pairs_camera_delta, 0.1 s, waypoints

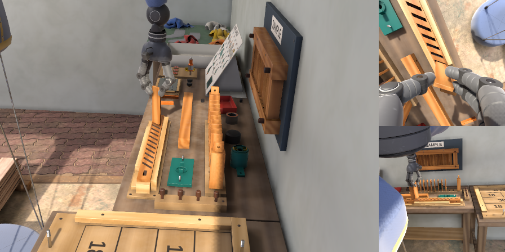R -118 -128 1548, -6 90 43, -87 -26 42, 22, tips 0 -23 176, 15 15 175, -15 28 179. Base. Camera 698, 4 -91 -41

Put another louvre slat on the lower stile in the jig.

position x=+2 y=+12 z=+3 grip=-15 thumb thumb_x=+0 thumb_y=+9 thumb_z=-3 index index_x=+0 index_y=+1 index_z=+0 middle middle_x=+0 middle_y=-15 middle_z=-4 | base forward=+0 left=+0 turn_left=+0.0
